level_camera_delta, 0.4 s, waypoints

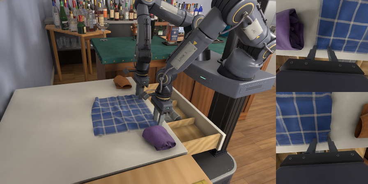R 27 507 865, -6 100 -3, -34 0 94, 37. L 111 507 641, -7 100 -2, -34 0 94, 38. Base. Camera 1301, 2 49 87, 100 -4 0

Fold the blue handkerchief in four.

R499491501500500500501 L499490499500500500501 B500500500
